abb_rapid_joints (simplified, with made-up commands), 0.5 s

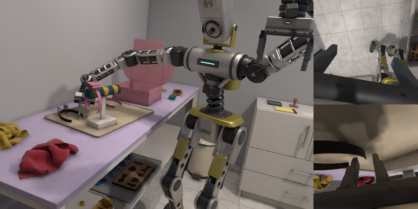R joints 64 73 -96 56 -30 56 74, 464 -502 28, 42 50 -76, -83 55 -10, 28. L joints -15 131 31 80 128 -105 12, 393 395 441, 0 0 -100, 0 -100 0, 110. Torso joints 418. Base. Camera 1151 605 498, -72 -63 -29, -67 74 9
T_ROB_R: MoveAbsJ [64.1,72.9,-95.8,55.6,-29.9,55.5,74.5], v10, fine, tool0;
T_ROB_R: g_MoveTo 28.1;
T_ROB_L: MoveAbsJ [-15.2,131.3,31.1,80.1,128.5,-104.8,12.4], v10, fine, tool0;
T_ROB_L: g_MoveTo 110.0;
Set_torso [418.4];
Set_base [0.0,0.0,0.0];

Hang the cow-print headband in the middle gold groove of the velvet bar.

T_ROB_R: MoveAbsJ [63.5,72.4,-95.7,55.0,-29.4,55.2,74.0], v10, fine, tool0;
T_ROB_R: g_MoveTo 0.1;
Set_base [0.0,0.1,0.0];
